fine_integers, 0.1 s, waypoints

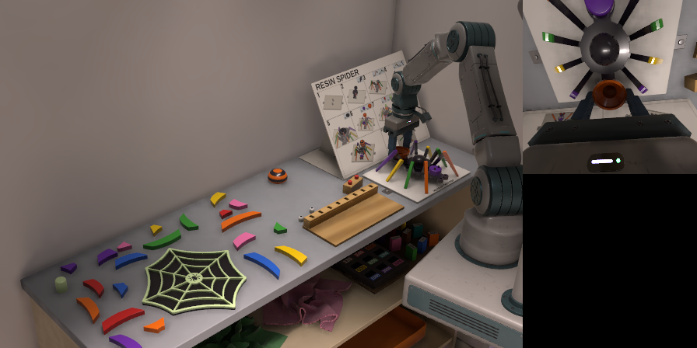R 502 -360 56, 0 0 -100, 18 98 0, 57. Base. Camera -400 1453 1108, 54 -68 -50, -78 -62 0
50209,-35987,5598,2771,31278,18,5725,0,0,0

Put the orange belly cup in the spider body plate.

50195,-35985,5408,2758,31212,8,4737,0,-1,1
